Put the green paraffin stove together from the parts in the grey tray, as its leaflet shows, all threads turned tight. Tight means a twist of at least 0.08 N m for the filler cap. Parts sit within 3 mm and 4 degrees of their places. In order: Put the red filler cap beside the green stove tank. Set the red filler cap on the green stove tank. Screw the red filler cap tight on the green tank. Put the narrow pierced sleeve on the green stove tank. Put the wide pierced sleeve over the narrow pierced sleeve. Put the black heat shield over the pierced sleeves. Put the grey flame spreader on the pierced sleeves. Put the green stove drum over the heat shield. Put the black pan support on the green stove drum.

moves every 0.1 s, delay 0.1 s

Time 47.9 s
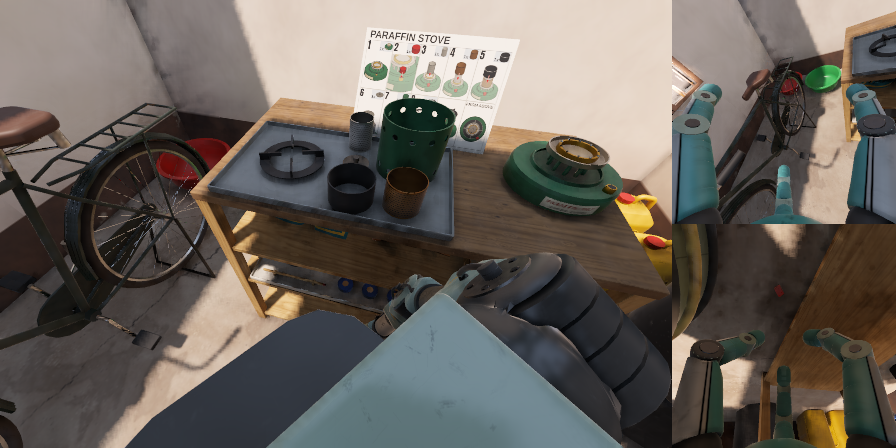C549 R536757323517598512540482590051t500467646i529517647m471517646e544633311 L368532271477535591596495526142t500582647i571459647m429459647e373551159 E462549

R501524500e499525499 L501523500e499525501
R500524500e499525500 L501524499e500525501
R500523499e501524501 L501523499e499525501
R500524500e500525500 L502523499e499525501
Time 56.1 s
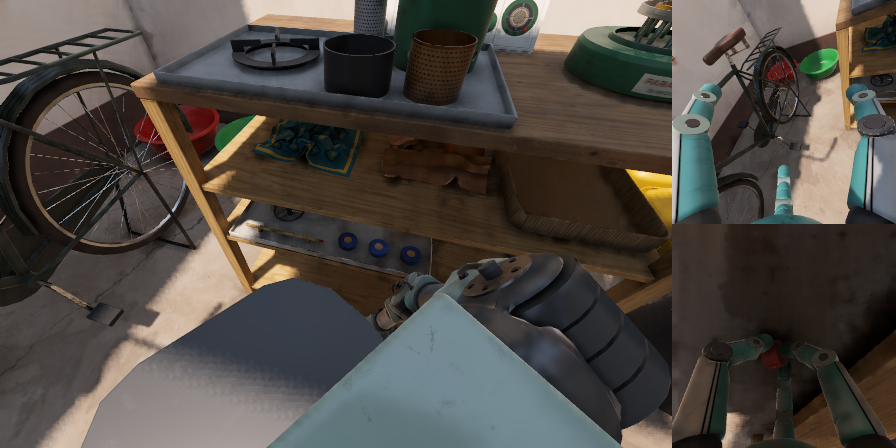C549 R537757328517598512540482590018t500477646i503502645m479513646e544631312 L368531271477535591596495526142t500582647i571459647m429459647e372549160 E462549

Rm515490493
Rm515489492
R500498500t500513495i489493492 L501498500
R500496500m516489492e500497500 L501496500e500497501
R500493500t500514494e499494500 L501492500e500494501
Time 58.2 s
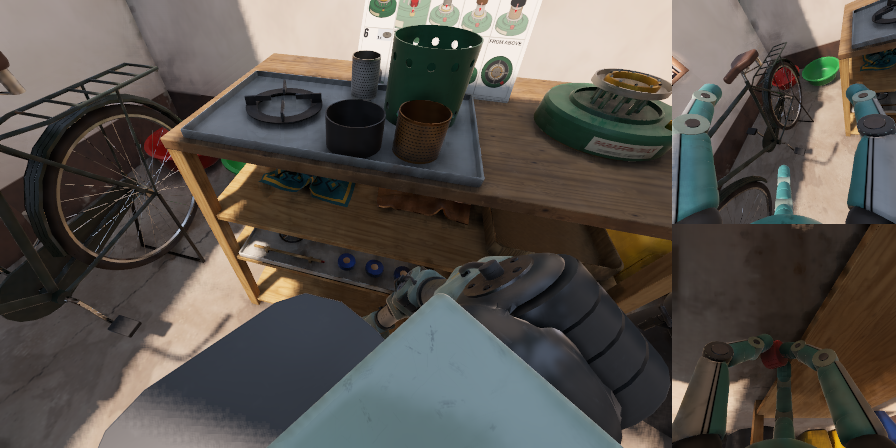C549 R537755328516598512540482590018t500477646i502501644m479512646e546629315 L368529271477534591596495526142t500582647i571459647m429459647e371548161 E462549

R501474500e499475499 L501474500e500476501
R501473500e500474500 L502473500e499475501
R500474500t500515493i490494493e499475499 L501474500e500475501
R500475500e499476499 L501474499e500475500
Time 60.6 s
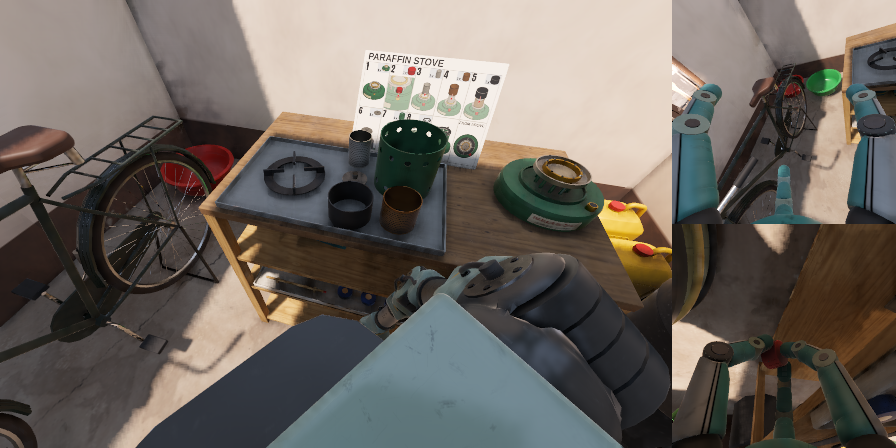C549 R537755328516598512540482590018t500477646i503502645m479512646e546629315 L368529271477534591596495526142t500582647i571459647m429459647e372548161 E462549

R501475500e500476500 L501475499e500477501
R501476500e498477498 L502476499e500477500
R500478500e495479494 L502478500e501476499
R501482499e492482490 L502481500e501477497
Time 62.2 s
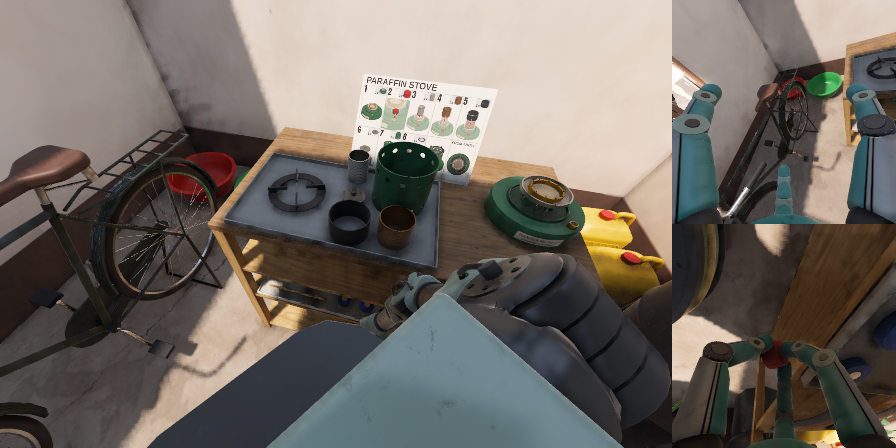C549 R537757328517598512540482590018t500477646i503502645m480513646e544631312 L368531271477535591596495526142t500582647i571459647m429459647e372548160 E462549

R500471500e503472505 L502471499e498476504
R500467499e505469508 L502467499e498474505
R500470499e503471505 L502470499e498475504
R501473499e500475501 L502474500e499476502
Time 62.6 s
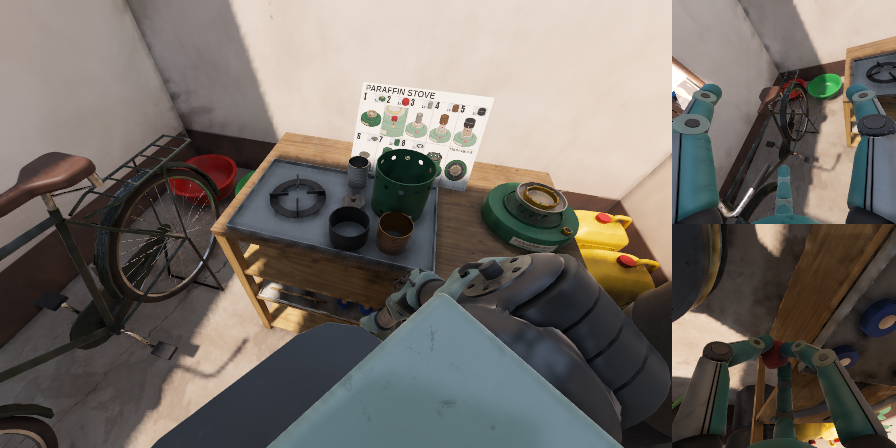C549 R537755328516598512540482590018t500478646i503502645m480513646e546629315 L368529270477534591596495526142t500582647i571459647m429459647e372548161 E462549

R500480500i491494494m517486490e493481491 L501480500e501477498
Re491489490 Le502483497
R501496499
L502500499
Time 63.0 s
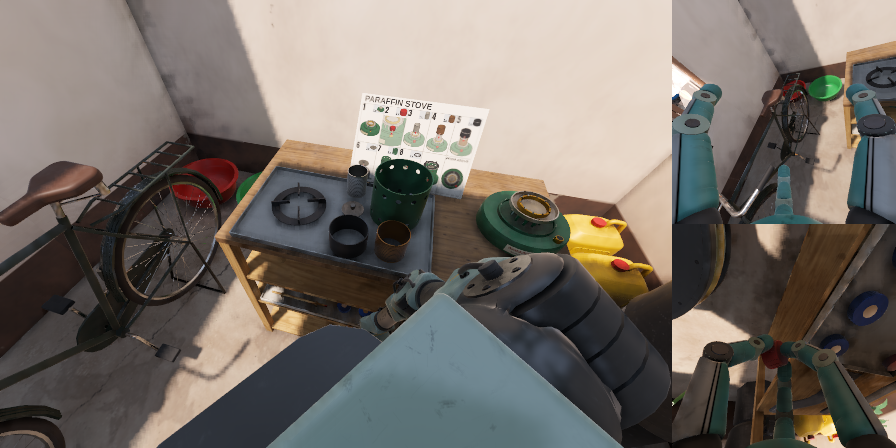C549 R537757328516598512540482590018t500477646i503502645m480513646e544632312 L368531270477534591596495526142t500582647i571459647m429459647e372549159 E462549

hold
R501498501
hold
R499497500
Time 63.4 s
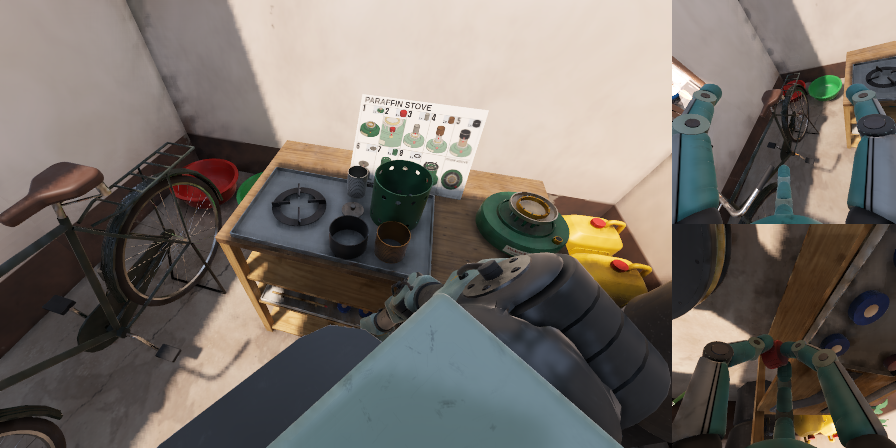C549 R537757328517598512540482590018t500477646i503502645m480513646e544631312 L368531271477535591596495526142t500582647i571459647m429459647e372549159 E462549

R489491498
R478483497
R466476495
R460471495
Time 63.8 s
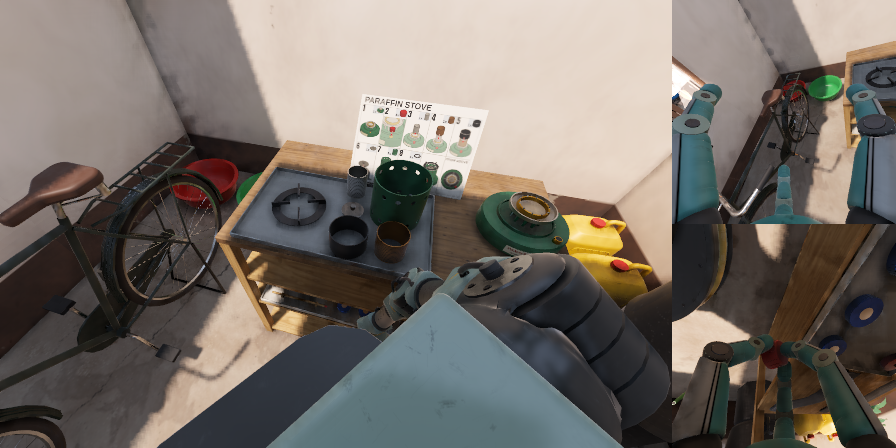C549 R532753328516598512540482590018t500477646i503502645m480513646e544628318 L368531270477534591596495526142t500582647i571459647m429459647e372549160 E462549

R454467494500500501500
R451464494500499501500
R450462494500499502500
R450461495501499502500
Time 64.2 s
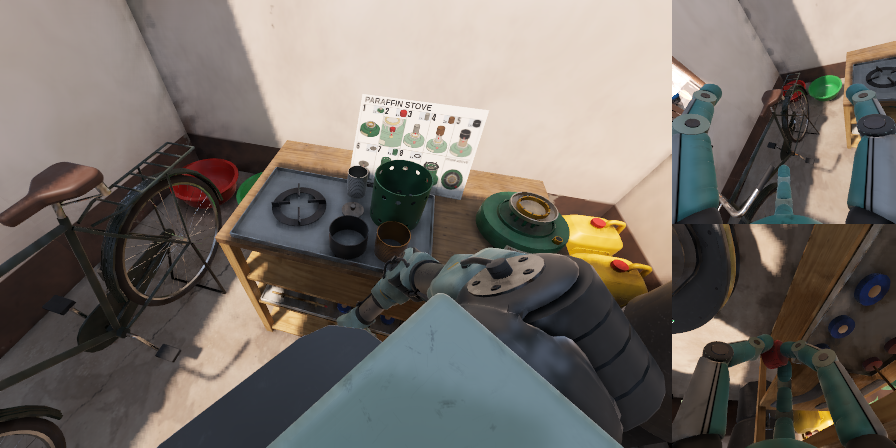C549 R515742325515598513539482590018t500477646i503502645m480513646e539622326 L368531270477535591596495526142t500582647i571459647m429459647e372549159 E462549

R451461495501499502500
R451460496501499502500
R452458497501498502500
R453457499501498503500
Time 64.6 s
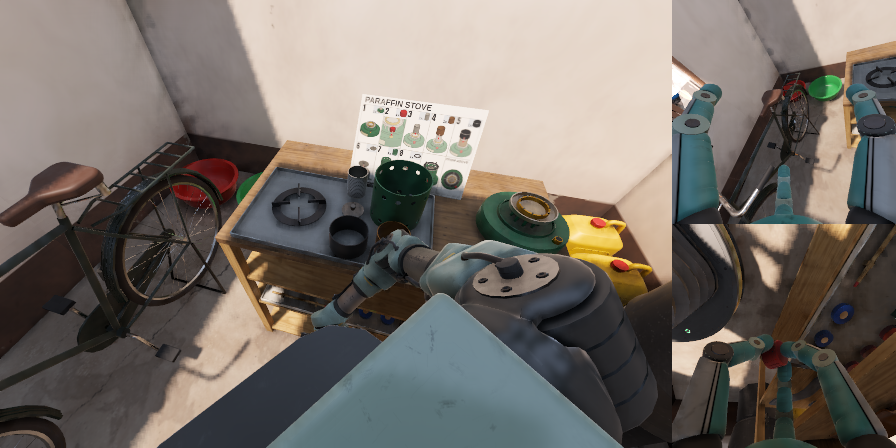C549 R497728324512598514539482591018t500477646i503502645m480513646e531615333 L368531270477534591596495526142t500582647i571459647m429459647e372549159 E462549

R455455501502498504500
R457454503502498504500
R460452505502498504500
R462450507502497504500
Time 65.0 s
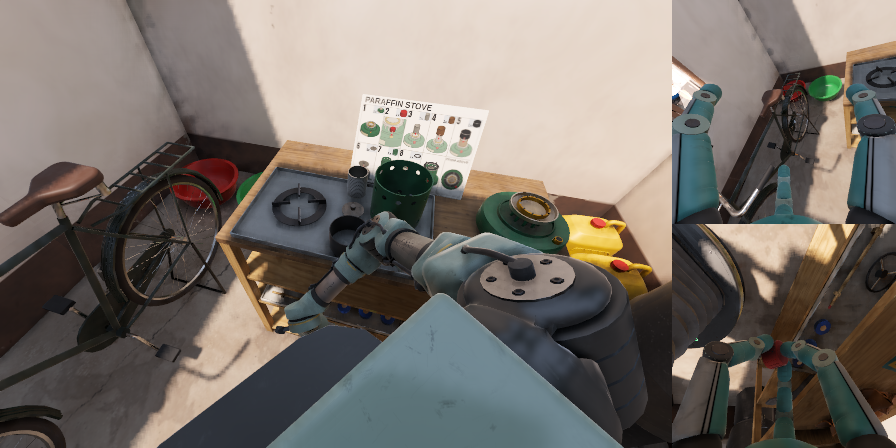C549 R480711324507598517537482591018t500477646i503502645m480513646e524607339 L369531270477535591596495526142t500582647i571459647m429459647e373549159 E462549

R466448510503497505500
R469446513503497506500
R475445517503497506500
R479444520503496506500
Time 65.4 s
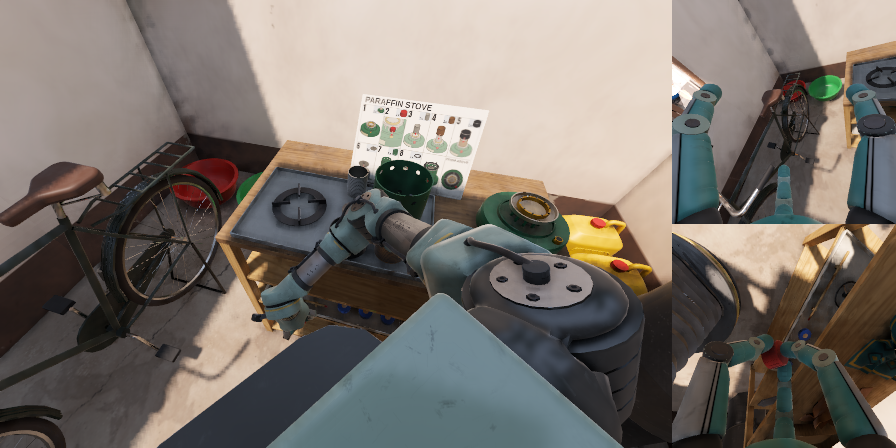C549 R466690329499598521534481592018t500478646i503502645m480513646e520595345 L369531270477535591596495526142t500582647i571459647m429459647e373549159 E462549

R484443523504496506500
R489443525504496506500
R495443528504496507500
R499443530503496507500
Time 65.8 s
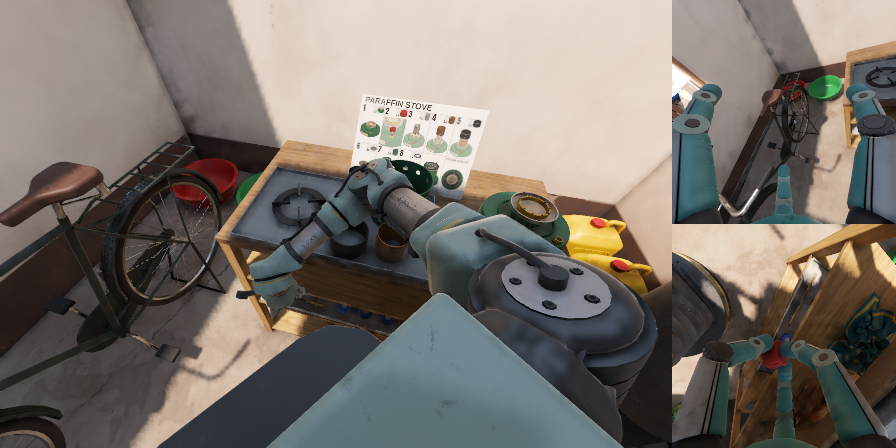C549 R461672337492597525532479593018t500478646i503502645m480513646e523581352 L369531270477534591596495526142t500582647i571459647m429459647e373549159 E462549

R504444531503496507500
R508445531504495507500
R514446531504495508500
R518447531505495509500
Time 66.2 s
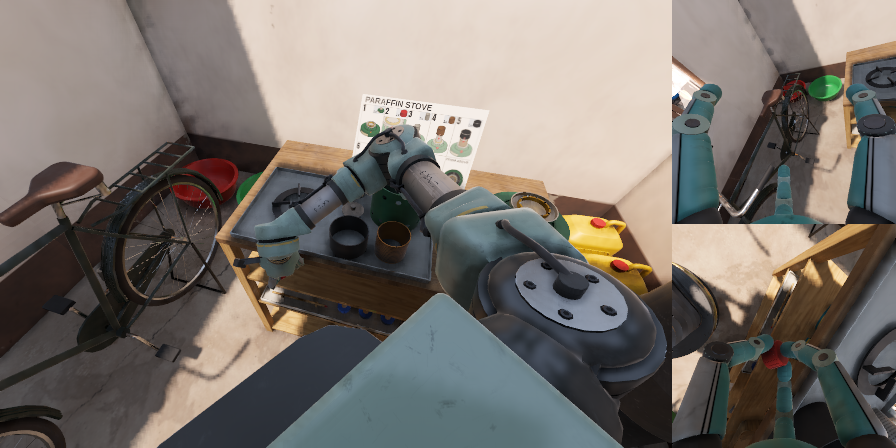C549 R462652348481594528528478593018t500478646i503502645m480513646e535567357 L369530270477534591596495526142t500582647i571459647m429459647e373549159 E462549

R525449530505495509500
R531452528505494509500
R539456525505494511500
R547461521506493512500
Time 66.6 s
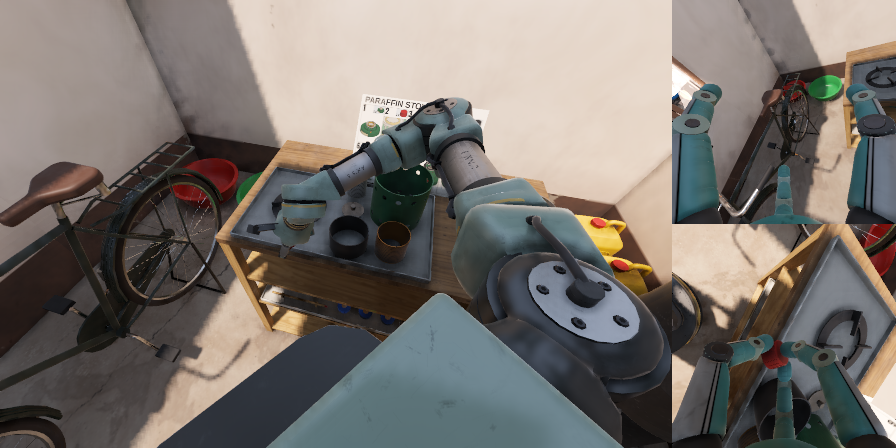C549 R472632360466588532524475594018t500478646i503502645m480513646e558558357 L369530270477534591596495526142t500582647i571459647m429459647e373549159 E462549

R555469514507493512500
R560477508507492512500
R562485502507492513500
R564491498507492513500
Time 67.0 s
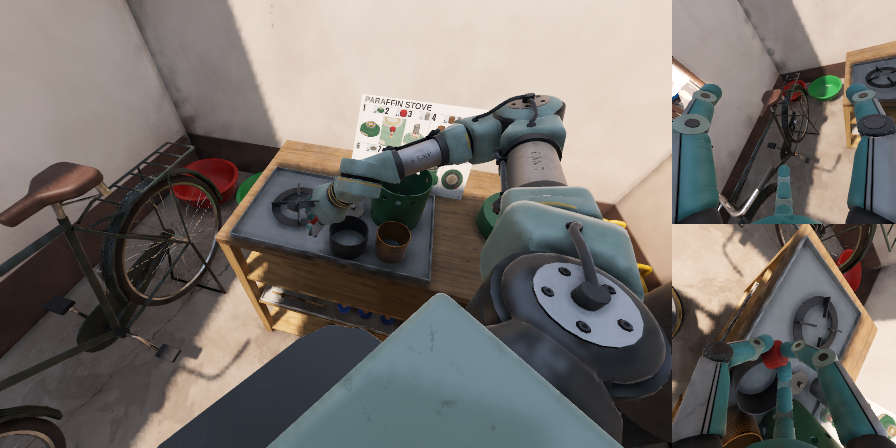C549 R489623365452580535520471594018t500478645i503502645m480513646e589556344 L369530270477534591596495526142t500582647i571459647m429459647e372549159 E462549

R565496494507493513500
R565500491506493512500
R564504488506493512500
R563506487506493512500
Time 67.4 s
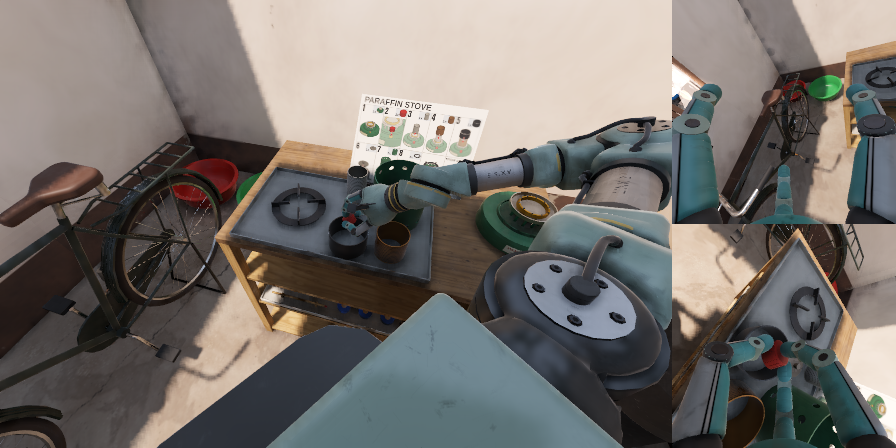C549 R515622362435567536516465592018t500478645i503502645m480513646e614553320 L368530270477534591596495526142t500582647i571459647m429459647e372549159 E462549

R562508486506493512500
R562509486506493512500
R561510485507493512500
R560510484507493511500
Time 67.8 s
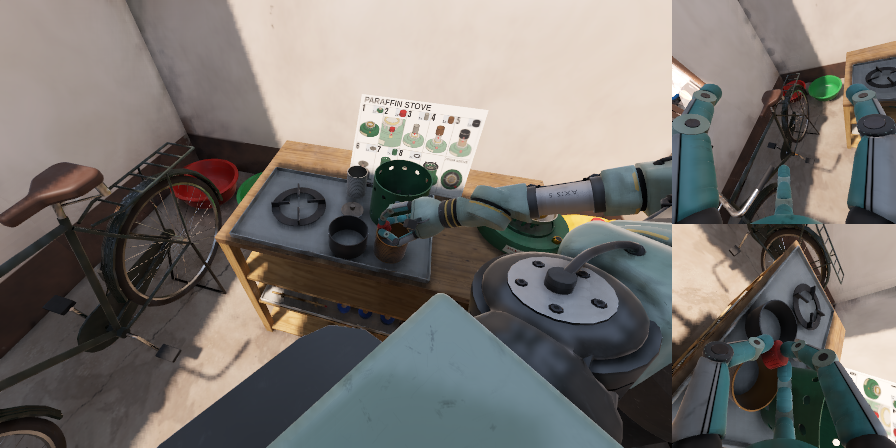C549 R535625359425556535514461591018t500478645i503502645m480513646e622545305 L368530271477534591596495526142t500582647i571459647m429459647e372549160 E462549

R555510484506493511500
R550509485505493510500
R541508487504494508500
R532506490504495506500
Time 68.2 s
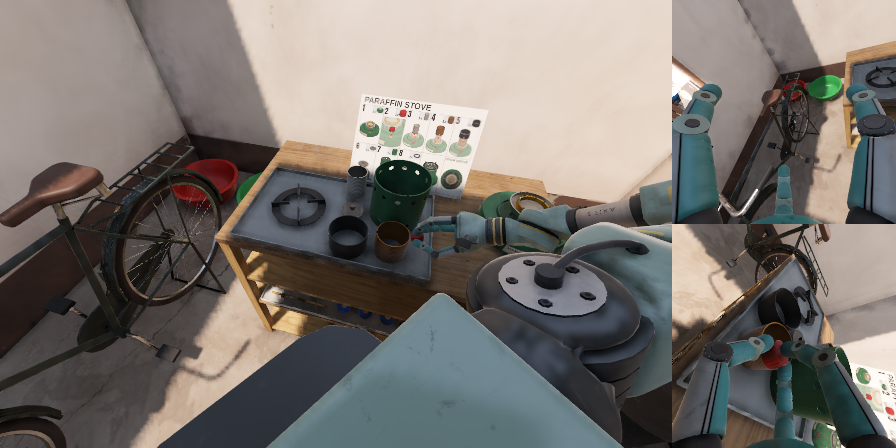C549 R555628353416543532512456589018t500478645i503502645m480513646e624544301 L368530271477535591596495526142t500582647i571459647m429459647e372549160 E462549

R519503493
R508501496501499502500
hold
hold
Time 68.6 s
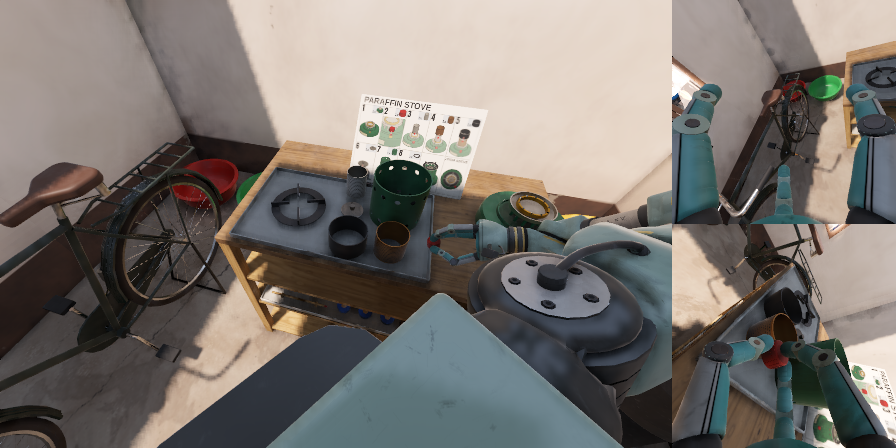C549 R561630351413538531511454588018t500478645i503502645m480513646e623546301 L368530271477535591596495526142t500582647i571459647m429459647e371549160 E462549

R500498499
Rt501515493 B501500499
B506497491
B515492475
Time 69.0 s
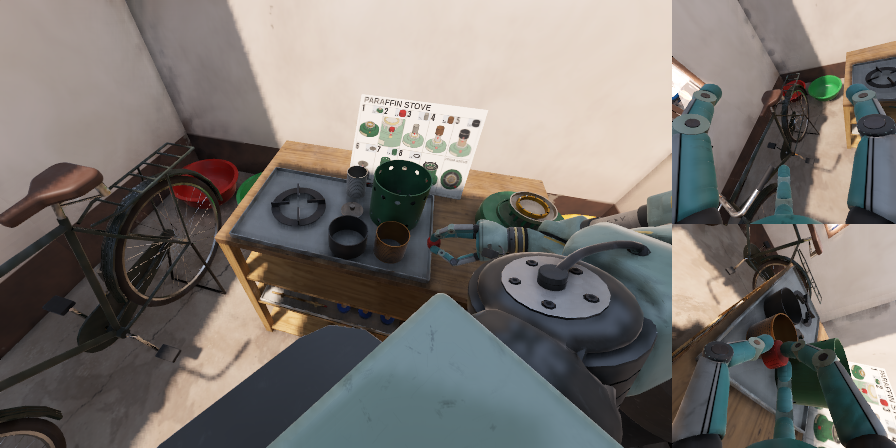C548 R561629352413538531511454588018t500478645i503502645m480513646e623546303 L368530271477534591596495526142t500582647i571459647m429459647e372549160 E462549

B526487457
B534483443
B540479435
B542478432
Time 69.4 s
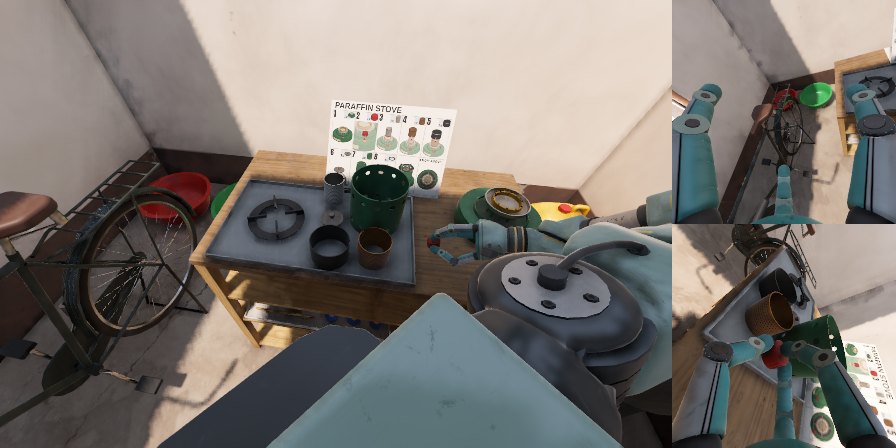C549 R561630352413538531511454588018t500478645i503502645m480513646e624546303 L368531271477534591596495526142t500582647i571459647m429459647e371549162 E462549

B540479435
B534482443
B525486457
B515492475
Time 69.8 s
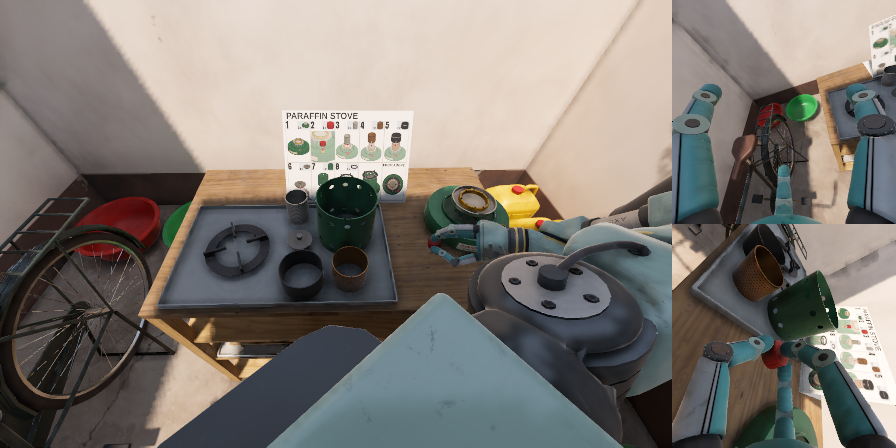C549 R562630350413538531511455589018t500478645i503502645m480513646e625545298 L369531270477535591596495526142t500582647i571459647m429459647e373549157 E462549

hold
hold
hold
hold
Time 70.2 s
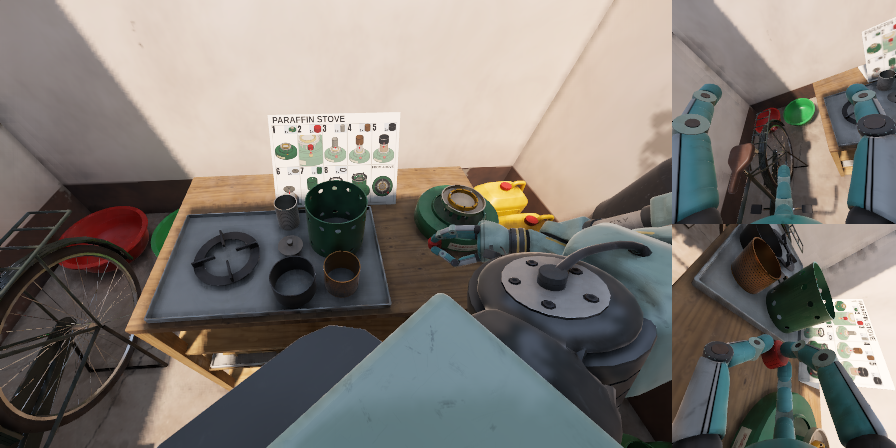C549 R561629351413538531511454588018t500478645i503502645m480513646e624545301 L368530270477534591596495527142t500582647i571459647m429459647e372549160 E462549

hold
hold
hold
hold
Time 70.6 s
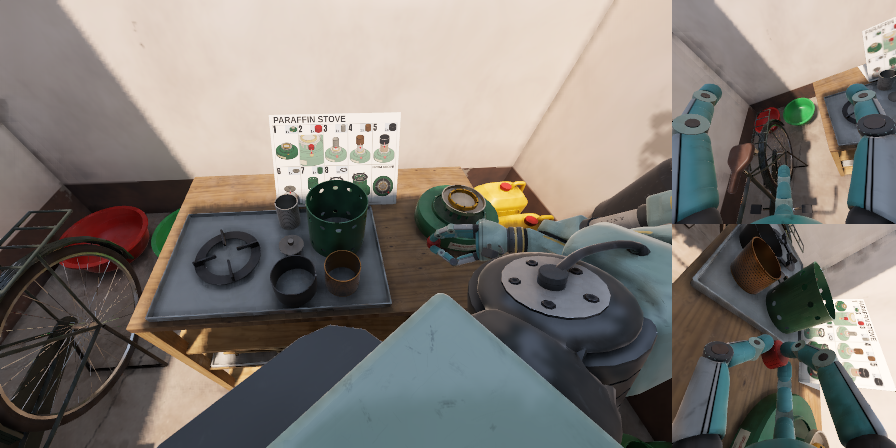C549 R561630351413538531511455588018t500478645i503502645m480513646e624546301 L368531271477535591596495526142t500582647i571459647m429459647e372549159 E462549

hold
hold
hold
R500508500501500500500e496506511
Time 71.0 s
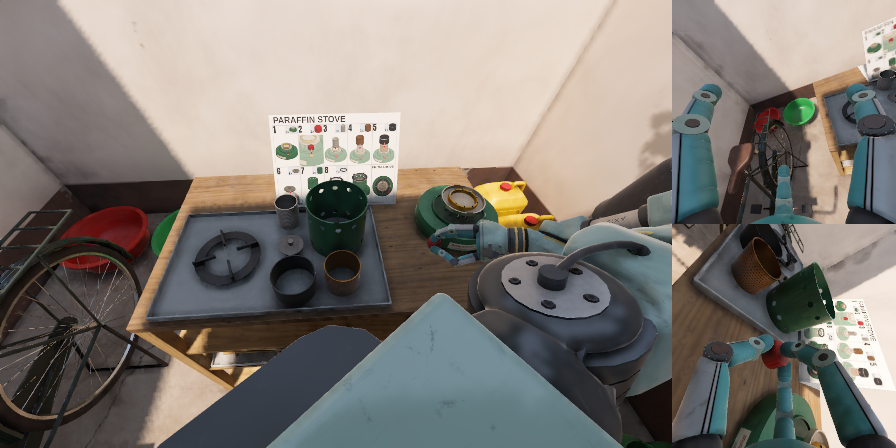C549 R561630351413538531511454588018t500478645i503502645m480513646e624546301 L368530271477534591596495526142t500582647i571459647m429459647e372549160 E462549

R500519500e492510520
R500533499502499500500e485518536
R500541499e476525546
R500542499e470528552
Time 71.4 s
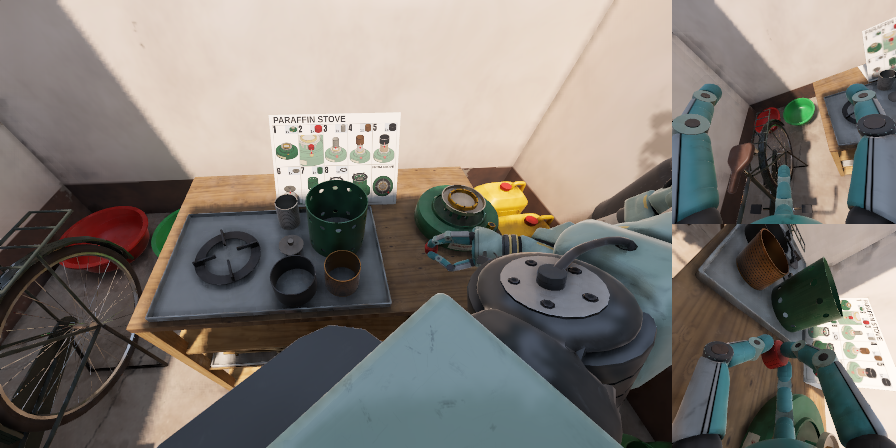C549 R561642351412537531511453588018t500478645i503502645m480513646e619551312 L368530271477535591596495526142t500582647i571459647m429459647e371549160 E462549

R501540499501500500500
R501535499
R500528499
R500519499e484521515
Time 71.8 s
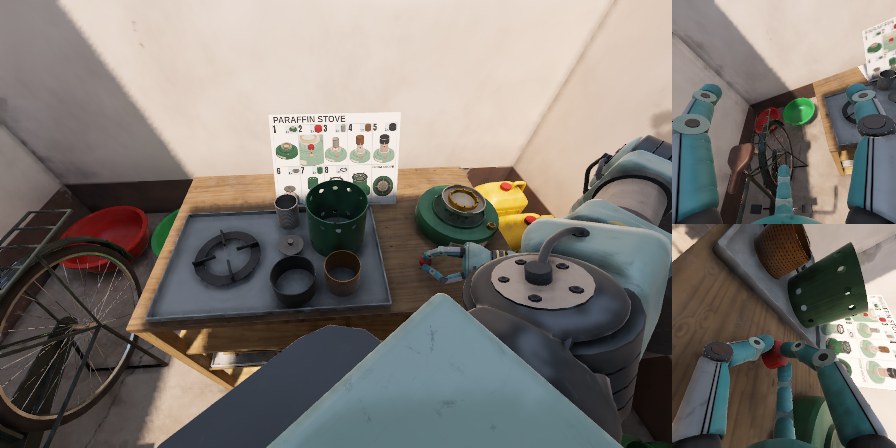C549 R561655351412537531510452587018t500478645i503502645m480513646e607562327 L368530271477535591596495526142t500582647i571459647m429459647e372549160 E462549

R500513498t501510496i495496497m511489494e492514506
R501508498t501510496
R500505499t501510496i494496496
R500503500t501510496
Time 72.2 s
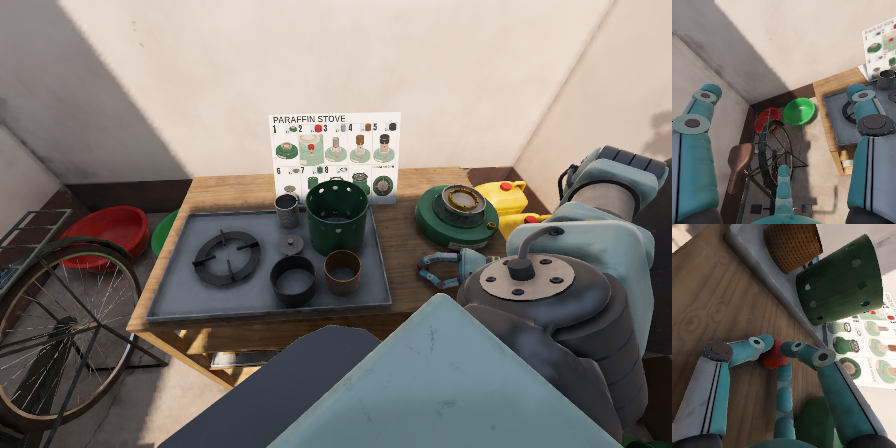C549 R561658351412537531511452587018t500477646i503502645m479513646e605566329 L368530271477535591596495526142t500582647i571459647m429459647e372549160 E462549

R500502500
R500501499
hold
hold
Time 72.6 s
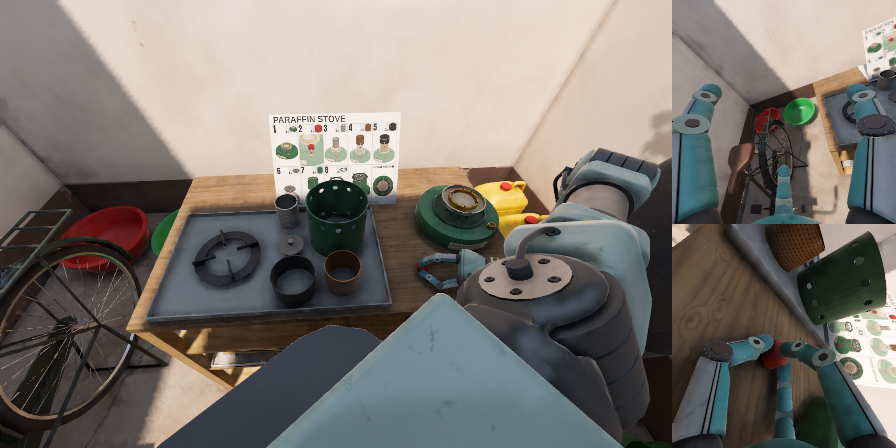C549 R561659351412537531511452587018t500477646i503502645m479512646e604567330 L368530271477535591596495526142t500582647i571459647m429459647e372549160 E462549

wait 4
R500498498
hold
hold
hold
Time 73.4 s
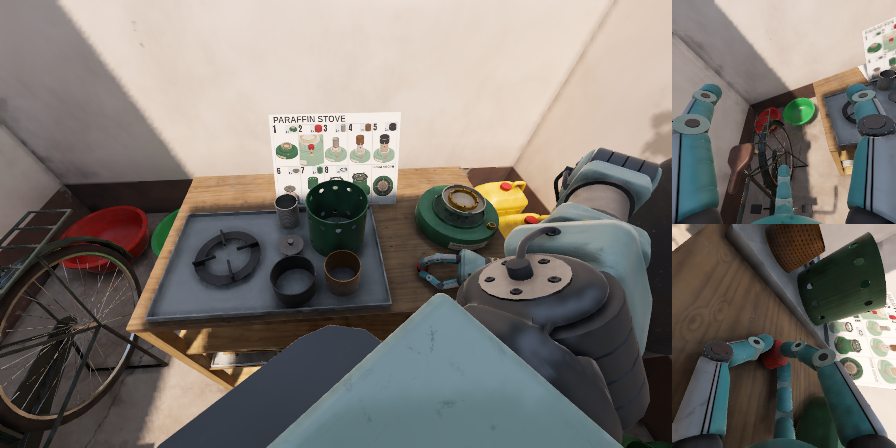C549 R561658351412537531511452587018t500477646i503502645m479512646e604567329 L368530271477535591596495526142t500582647i571459647m429459647e372549160 E462549

R501500499t501508496i496497497m509492495
Rt500503499i499499499m503497499e502501497
R500500499t500499500i501500500m499500500
Rt500498500i502501500m498501500
Rt500497500i503502500m497501500
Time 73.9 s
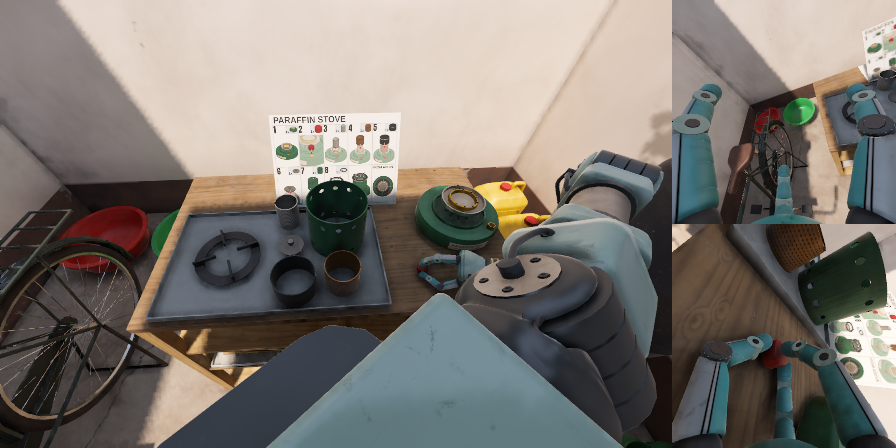C549 R561659351412537531511452587022t500475646i504502645m478513646e605568329 L368531271477534591596495526142t500582647i571459647m429459647e372549159 E462549

Rt500496500i504502500m497502500
R500498500t500491500i516509501m492505500
R500496499t500493500i521512501m494503500e504499497
R500495499t500498500m497501500e505497496
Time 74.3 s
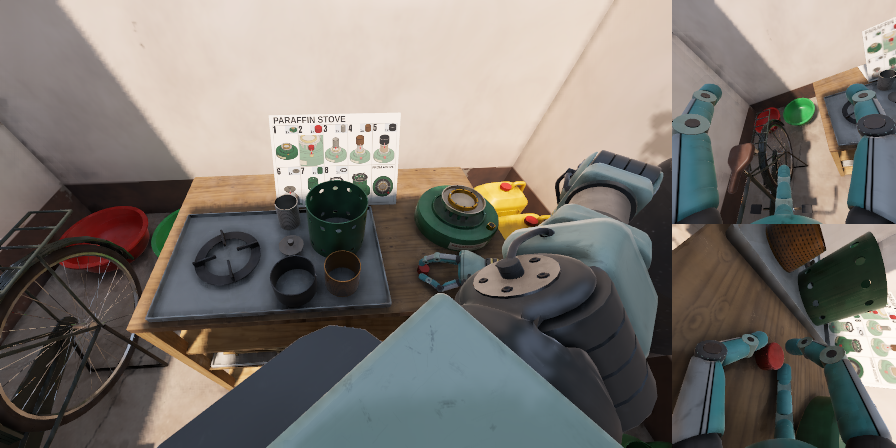C549 R561658351412537531511452587045t500467646i520512646m471517646e605567328 L368530271477535591596495526142t500582647i571459647m429459647e372549159 E462549

R501494499m501499500e505495496
Re504496496
hold
hold
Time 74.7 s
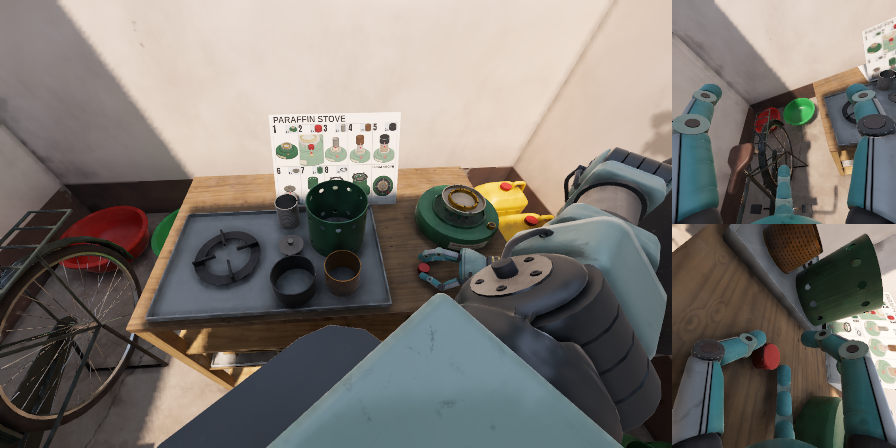C549 R561657351412537531511452587048t500468646i527515646m472516646e607566327 L368530271477534591596495526142t500582647i571459647m429459647e372549160 E462549

R500499499
hold
R500497499t500496500i504502500m497502500
R500489498500500499500
R500480499499500496500
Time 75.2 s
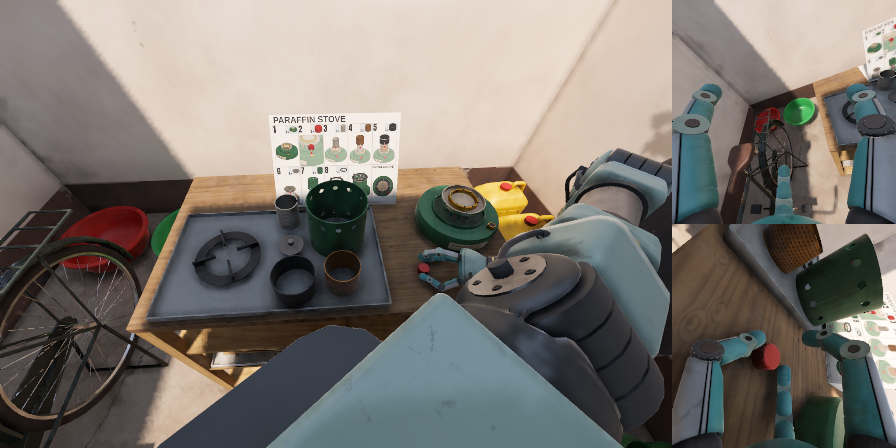C549 R561657351413537531511452587053t500465646i529517646m470517646e607565326 L368530271477535591596495526142t500582647i571459647m429459647e372549160 E462549

R500480499498500491500
R500486499496499486500i501501500
R499491499495498481500
R499493499495498479500
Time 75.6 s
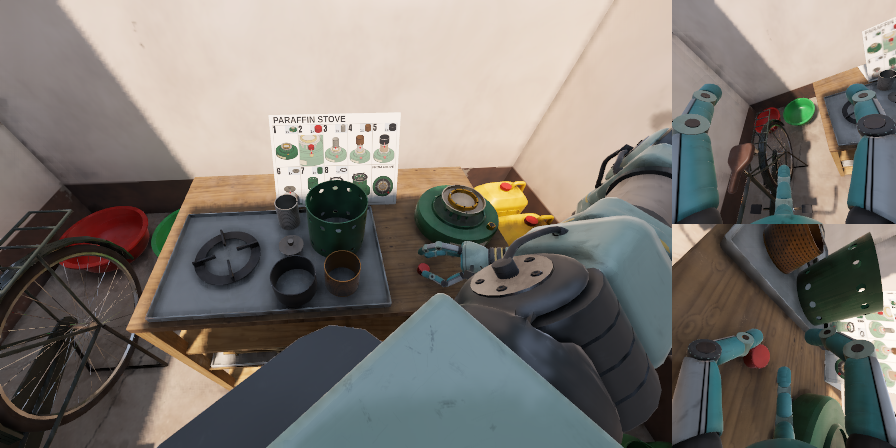C549 R561652351419552528503455589056t500464646i531518646m469518646e613552321 L368530271477535591596495526142t500582647i571459647m429459647e372549160 E462549

R499493500495498478500
R500494499494498478500
R500493499493498477500
R500493499494499478500
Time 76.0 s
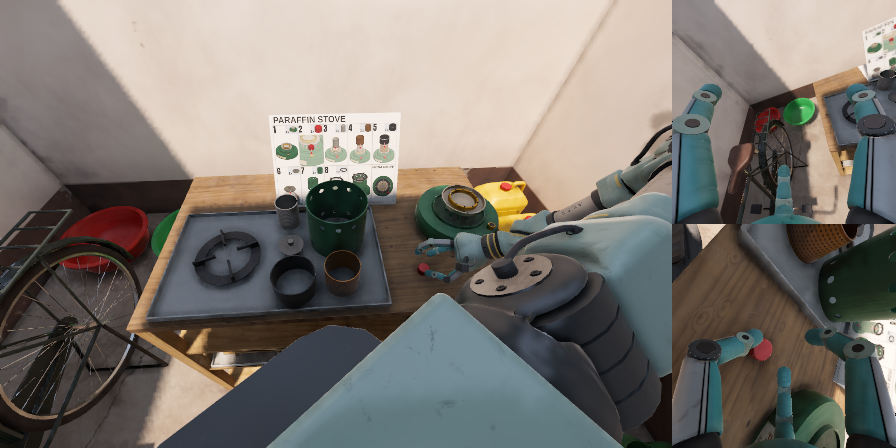C549 R561650351436574522489463592056t500464646i531518646m469518646e615542317 L368530271477535591596495526142t500582647i571459647m429459647e372549160 E462549

R500494500495499480500
R500495500495499482500
R500496499495498484500
R500496499495498484500
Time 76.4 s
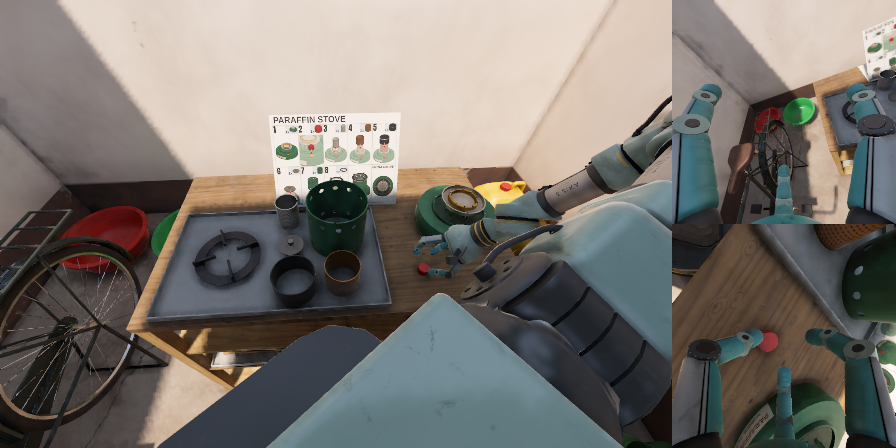C549 R562649351455588516480473594056t500464646i531518646m469518646e609533323 L368530271477535591596495527142t500582647i571459647m429459647e372549160 E462549

R499497498495498485500
R499498498495498484500
R499499498494498482500e457484533
R499500498494498480500
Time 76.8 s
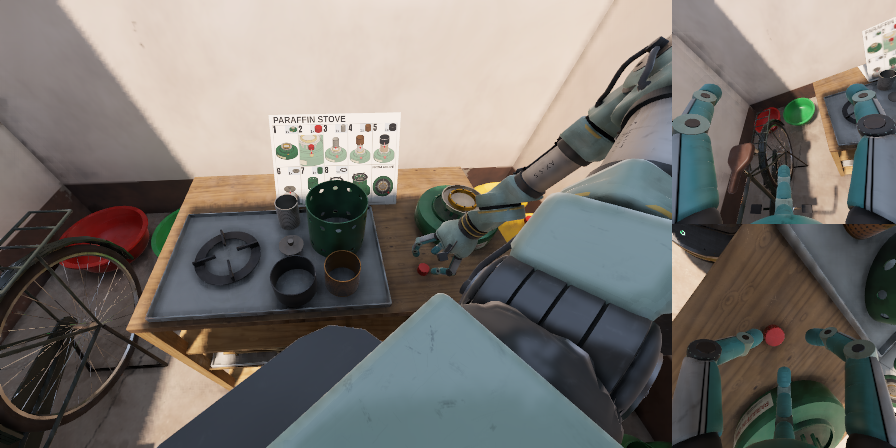C549 R562649350477597508472485595056t500464646i531518646m469518646e597525333 L368530271477535591596495527142t500582647i571459647m429459647e372549160 E462549

R499501498494498481500e446489535
R499502498494498484500
R499501499495498487500
R499501499497499490500
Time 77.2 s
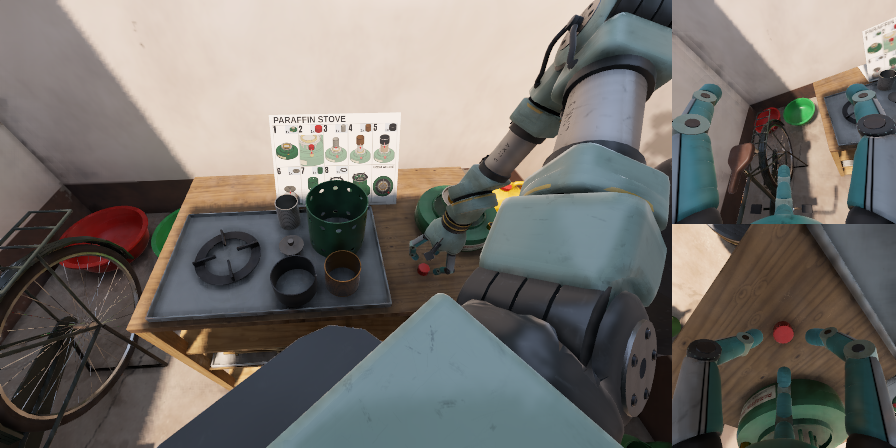C549 R562650350495600502468497595056t500464646i531518646m469518646e578522345 L368531271477535591596495527142t500582647i571459647m429459647e372549159 E462549

hold
hold
hold
R501499499
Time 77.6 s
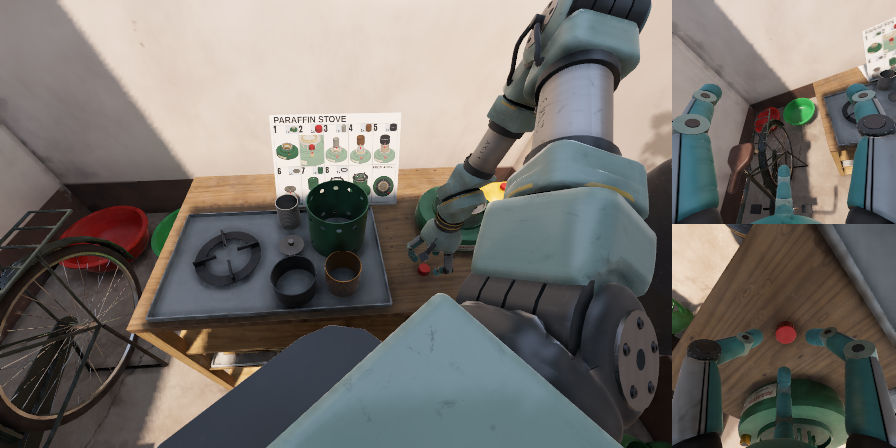C549 R562650350500600501468500595056t500464646i531518646m469518646e574522347 L369531270477535591596495526142t500582647i571459647m429459647e372549159 E462549

hold
hold
hold
R500508500499500500500t500504500i496498500m503498500
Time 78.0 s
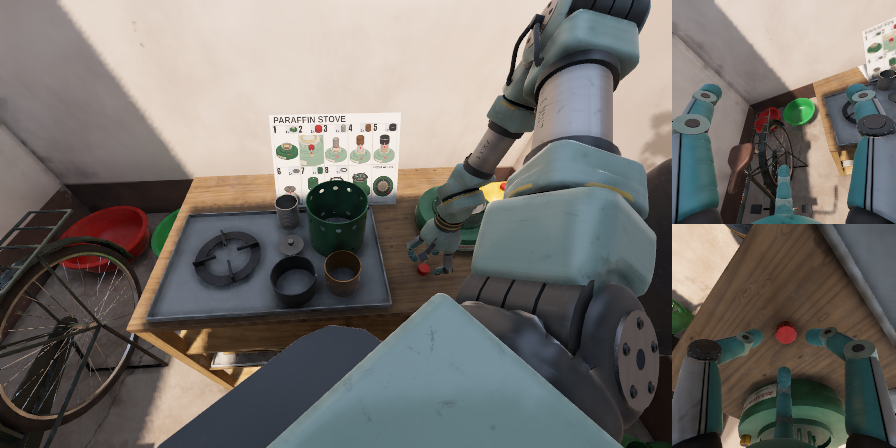C549 R562650350500600501468499595056t500464646i531518646m469518646e574522347 L368531270477535591596495526142t500582647i571459647m429459647e372549159 E462549

R499517501
R500523501t500504500i496498500m503498500
R500522500t500504500i496498500m503498500
R501517499t500504500i496498500m503498500
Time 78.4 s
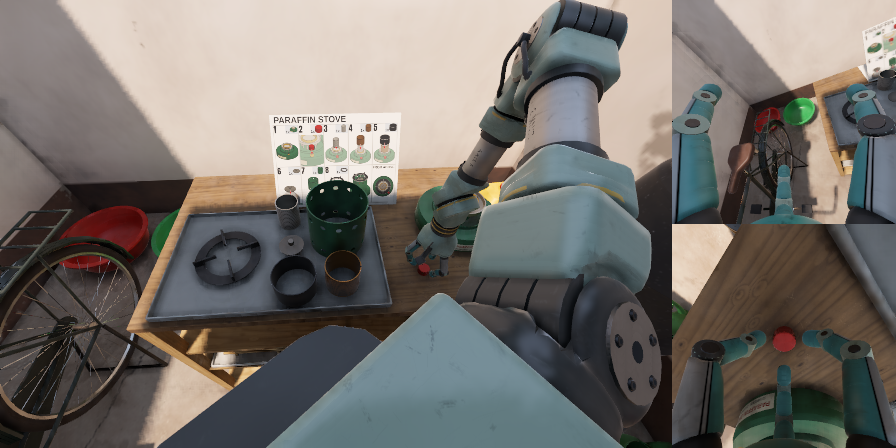C549 R562658350500600499468501595047t500469646i527516646m473516646e574529349 L368531270477535591596495526142t500582647i571459647m429459647e372549159 E462549

R501512499t500504500i496498500m503498500
Rt500504500i496498500m503498500
R500501499t500504500i496498500m503498500
Rt500504500i496497500m503498500
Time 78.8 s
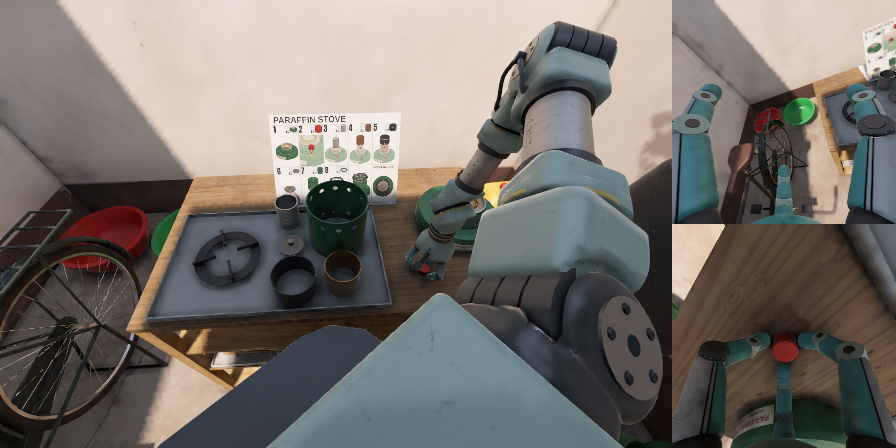C549 R562661350500600500468500595037t500474646i522513646m476514646e575533349 L368530270477535591596495526142t500582647i571459647m429459647e372549159 E462549

Rt500504500i496497500m503498500
Rt500504500i496497500m503498500
Rt500504500i496498500m503498500
Rt500504500i496498500m503498500
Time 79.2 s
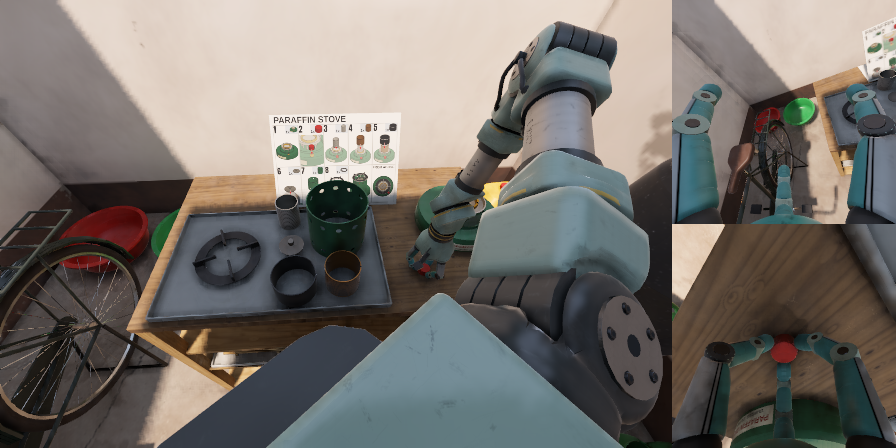C549 R562661350500600500468500595028t500479647i518511647m479512647e575533349 L368531270477535591596495526142t500582647i571459647m429459647e372549159 E462549

Rt500502499i496498498m503498499
Rt500508496i489493494m511494495
Rt500514493i482489489m518490490
Rt500515493i481489489m520489489
R501497499
